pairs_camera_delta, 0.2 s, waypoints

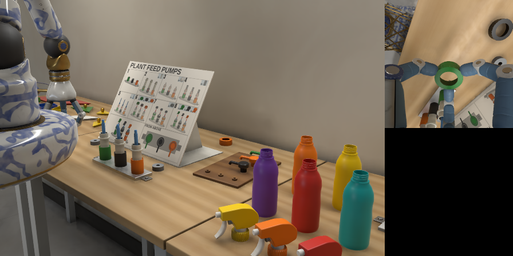R -395 0 1288, 0 96 28, 71 -20 68, 38, tips 0 -27 133, 23 14 132, -24 14 132. Base. Camera 435, -1 -96 -27

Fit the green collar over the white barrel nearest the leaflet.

position x=+80 y=-48 z=-45 rotation rx=-0.5 ry=+1.9 rz=+0.2 grip=-2 thumb thumb_x=+0 thumb_y=+2 thumb_z=-1 index index_x=-1 index_y=+0 index_z=+0 middle middle_x=+1 middle_y=-1 middle_z=-1 | base forward=+1 left=+0 turn_left=+0.0
